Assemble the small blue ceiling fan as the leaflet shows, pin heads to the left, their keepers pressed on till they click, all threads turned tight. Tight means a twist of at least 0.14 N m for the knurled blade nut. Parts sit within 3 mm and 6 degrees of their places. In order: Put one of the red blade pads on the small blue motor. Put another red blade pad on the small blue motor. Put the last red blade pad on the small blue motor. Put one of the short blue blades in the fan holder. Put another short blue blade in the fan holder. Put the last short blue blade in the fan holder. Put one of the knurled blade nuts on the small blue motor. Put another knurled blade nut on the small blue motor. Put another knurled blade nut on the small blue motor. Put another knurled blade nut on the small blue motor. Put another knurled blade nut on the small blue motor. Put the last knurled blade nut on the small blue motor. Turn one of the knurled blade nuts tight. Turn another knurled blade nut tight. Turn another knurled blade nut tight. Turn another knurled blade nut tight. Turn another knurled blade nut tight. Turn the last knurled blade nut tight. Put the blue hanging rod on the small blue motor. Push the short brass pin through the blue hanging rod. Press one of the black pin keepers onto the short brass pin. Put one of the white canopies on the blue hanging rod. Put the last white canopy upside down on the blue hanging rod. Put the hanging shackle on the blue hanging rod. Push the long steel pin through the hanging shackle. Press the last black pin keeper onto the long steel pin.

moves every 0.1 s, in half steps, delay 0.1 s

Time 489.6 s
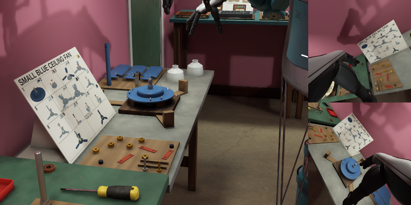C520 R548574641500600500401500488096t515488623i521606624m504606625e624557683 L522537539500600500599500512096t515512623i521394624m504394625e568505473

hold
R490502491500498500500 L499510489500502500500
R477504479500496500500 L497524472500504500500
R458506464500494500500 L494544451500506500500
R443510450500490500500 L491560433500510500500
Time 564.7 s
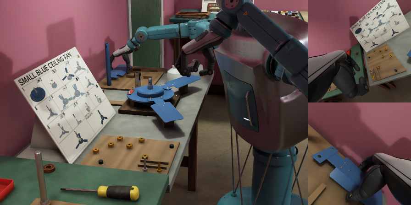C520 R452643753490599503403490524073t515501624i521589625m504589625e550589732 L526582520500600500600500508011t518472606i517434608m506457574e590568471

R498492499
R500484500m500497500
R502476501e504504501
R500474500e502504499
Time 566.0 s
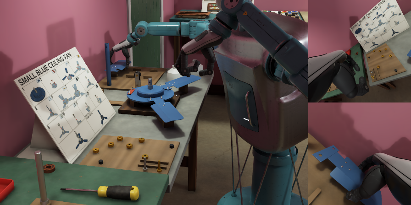C520 R453635752490599503403489522072t515503624i521590625m504589625e552590732 L526582520500600500600500508011t518472606i517434608m506457574e590568471

R546466452500480500500t499508501i500495501
R560462437499474498500
R569460427499468498500e563518498
R569462421500466500500e564520494
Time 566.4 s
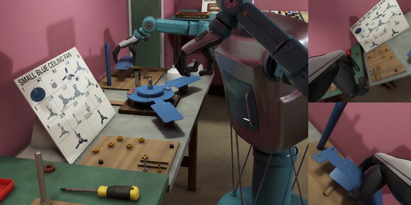C520 R465628740490599501401490505072t514503625i521589626m504589625e565592733 L526582520500600500600500508011t518472606i517434608m506457574e590568471

R562468413498462499500e552518493
R554474405499458498500e539512494
R542482395499452498500e522510495
R533492391499450498500t501504500i500499500m500499500e502504499
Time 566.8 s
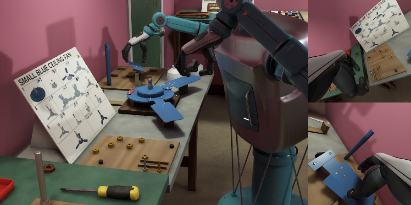C520 R477622720490599499404490475061t514509625i521585626m504586625e573595732 L526582520500600500600500508011t518472606i517434608m506457574e590568471

R517498389499448498500t501502499i500500499e483502502
R508500401499454498500t501498499i500499499m500495500e476498504
R501502442499474498500t500501499i500497499 Le502500499
R499500481t500504500i500495500m500495500
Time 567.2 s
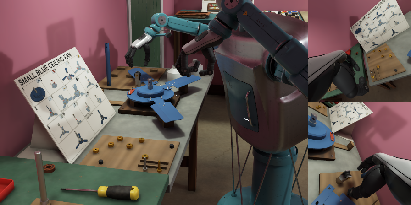C520 R480622701492600496415491448058t515510624i521584625m504583625e570595732 L526582520500600500600500508011t518472606i517434608m506457574e590568471

Ri500495500m500495500
Rt500504500i500495500m500495500
Rt500504500i500495500m500495500
Rt500504500i500495500m500495500
